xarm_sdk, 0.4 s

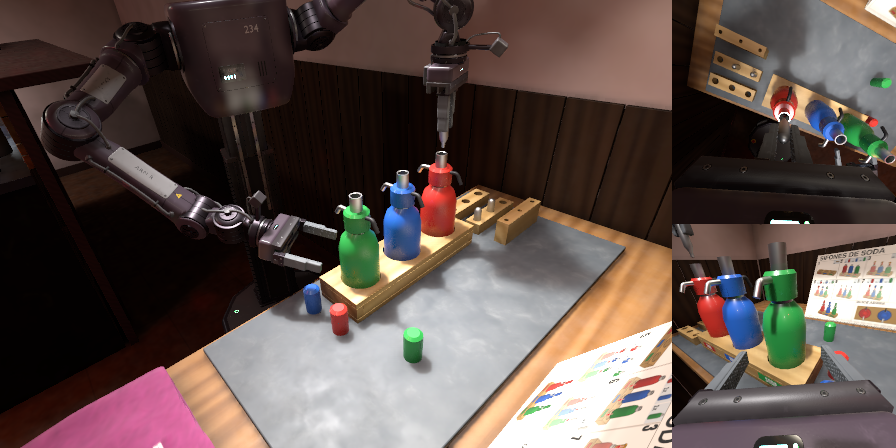R 581 0 121, 63 75 -21, 77 -64 0, 104. L 566 300 318, 0 0 -100, 55 -84 0, 16. Base. Camera 1194 -212 585, -79 31 -53, 42 91 -8
right.set_servo_cartesian([580.7, -0.4, 121.1, 179.6, -78.0, 50.5])
right.set_gripper_position(802)
left.set_servo_cartesian([566.0, 300.5, 317.9, 179.8, -0.1, 33.2])
left.set_gripper_position(127)
base.move(0.0, 0.0, 0.0)

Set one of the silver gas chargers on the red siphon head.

right.set_servo_cartesian([580.1, -1.0, 121.6, 179.6, -78.1, 50.5])
left.set_servo_cartesian([565.2, 299.5, 316.0, 179.8, -0.2, 33.1])
left.set_gripper_position(80)
